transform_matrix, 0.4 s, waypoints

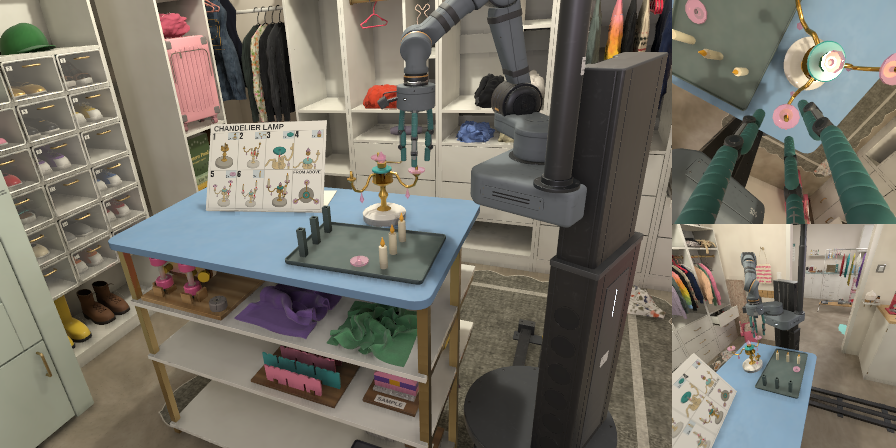R 356 131 199, 2 3 -100, 99 13 2, 59. Base. Camera -483 1107 599, 71 -57 -41, -65 -75 -9
matrix: -0.127 0.992 0.018 0.356 0.992 0.126 0.028 0.131 0.025 0.021 -0.999 0.199; gripper: 0.059
base: 0.000 0.000 0.000

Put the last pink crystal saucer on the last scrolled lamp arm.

matrix: -0.223 0.966 0.129 0.345 0.937 0.176 0.302 0.204 0.269 0.188 -0.945 0.217
